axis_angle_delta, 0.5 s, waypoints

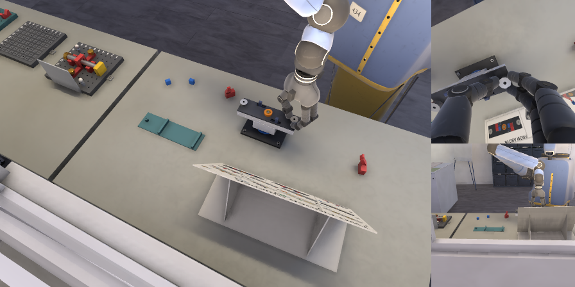R 575 69 969, 1 0 -100, 3 100 0, 13, tips 0 -18 176, 15 17 178, -15 17 178. Base. Camera 1088 377 1746, -29 -44 -85, -77 63 -6

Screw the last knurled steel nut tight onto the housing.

position: -0.2 0.1 0.0; rotation: 0.00 0.00 -1.00 50.5; gripper: 0.0; thumb: 0.0 0.1 0.0; index: 0.0 -0.1 0.0; middle: 0.0 -0.1 0.0
base: 0.0 0.0 0.0
